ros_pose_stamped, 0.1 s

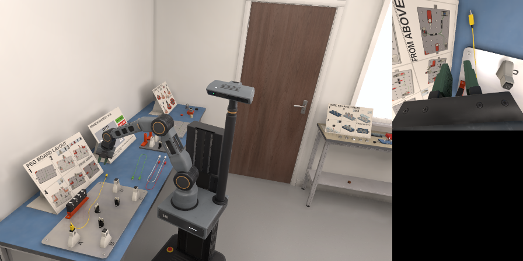R 161 -514 156, 10 -32 -94, -52 79 -33, 24. Base. Camera 1106 553 987, -82 -40 -41, -47 88 7
pose: {position: {x: 0.1610, y: -0.5136, z: 0.1561}, orientation: {x: -0.273, y: 0.947, z: -0.171, w: 0.002}}
gripper: {position: 0.0239}
base: {forward: 0.0000, left: 0.0000, turn_left: 0.000}

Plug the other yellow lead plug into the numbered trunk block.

pose: {position: {x: 0.1276, y: -0.5364, z: 0.1136}, orientation: {x: -0.295, y: 0.953, z: -0.073, w: -0.009}}
base: {forward: 0.0001, left: 0.0000, turn_left: 0.000}
